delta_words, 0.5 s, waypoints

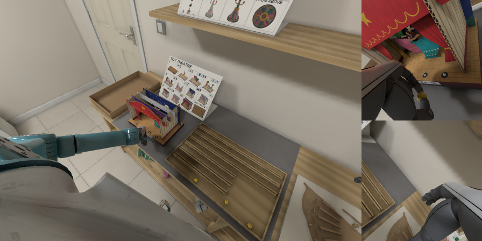R 470 407 80, 0 100 0, 47 0 88, 96, tips 15 -12 123, 21 106 124, 4 106 125. L -198 685 444, 5 100 1, 16 0 -99, 5, tips 18 -32 106, 18 -60 108, 6 -45 65. Base. Head 28 49. Camera 1481, 0 76 65, 100 0 0

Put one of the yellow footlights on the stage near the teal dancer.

R right 0 L left 3 down 7 away 44 cw 5 close 4t500498499i501504498m500500501 B500500500
